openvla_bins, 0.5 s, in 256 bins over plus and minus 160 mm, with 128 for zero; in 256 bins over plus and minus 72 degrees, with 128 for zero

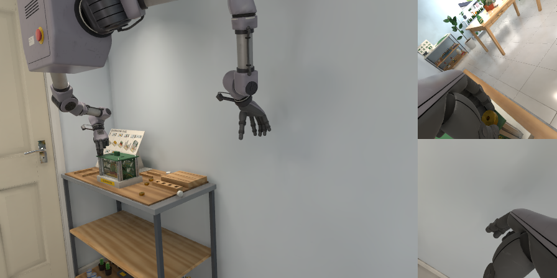R 157 -16 1016, 4 99 14, 66 -13 74, 96, tips 15 -12 123, 26 105 124, 5 106 125, -16 106 122, -40 102 103. L -637 82 1536, 4 99 15, -48 -11 87, 20, tips 15 -29 124, 22 -64 125, 5 -64 125, -12 -43 56, -28 -40 51. Base. Camera 453, -4 -99 -14

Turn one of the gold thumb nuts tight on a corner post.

128 128 128 128 128 128 255 128 128 128 128 128 128 128 128 128 128 128 128 128 128 128 127 116 126 127 88 122 73 128 135 128 128 123 128 128 122 128 128 128 128 128 128 128 128 128 128
